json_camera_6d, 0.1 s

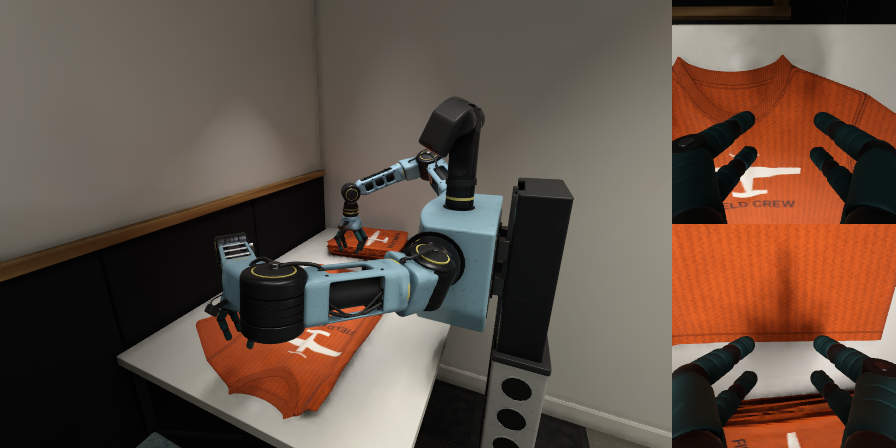R 59 93 1297, 2 95 31, -88 -13 46, 50, tips 18 -33 131, 19 34 131, -19 33 131, -19 -34 131. L -219 265 794, 3 95 31, -88 -12 46, 51, tips 18 34 131, 19 -33 131, -19 -34 131, -19 33 131. Base. Camera 606, -3 -95 -31
{"right": {"position": [0.059, 0.093, 1.297], "rotation": [-0.473, 0.283, -0.834, -0.881, -0.127, 0.456], "gripper": 0.050, "thumb": [0.018, -0.033, 0.131], "index": [0.019, 0.034, 0.131], "middle": [-0.019, 0.033, 0.131], "ring": [-0.019, -0.034, 0.131]}, "left": {"position": [-0.219, 0.265, 0.794], "rotation": [-0.472, 0.285, -0.834, -0.881, -0.117, 0.459], "gripper": 0.051, "thumb": [0.018, 0.034, 0.131], "index": [0.019, -0.033, 0.131], "middle": [-0.019, -0.034, 0.131], "ring": [-0.019, 0.033, 0.131]}, "base": [0.000, 0.000, 0.000]}

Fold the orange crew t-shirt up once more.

{"right": {"position": [0.059, 0.115, 1.304], "rotation": [-0.473, 0.283, -0.834, -0.881, -0.128, 0.456], "gripper": 0.050, "thumb": [0.018, -0.033, 0.131], "index": [0.019, 0.033, 0.131], "middle": [-0.019, 0.034, 0.131], "ring": [-0.019, -0.034, 0.131]}, "left": {"position": [-0.219, 0.287, 0.801], "rotation": [-0.472, 0.285, -0.834, -0.881, -0.117, 0.459], "gripper": 0.050, "thumb": [0.018, 0.033, 0.131], "index": [0.019, -0.034, 0.131], "middle": [-0.019, -0.033, 0.131], "ring": [-0.019, 0.033, 0.131]}, "base": [0.000, 0.000, 0.000]}
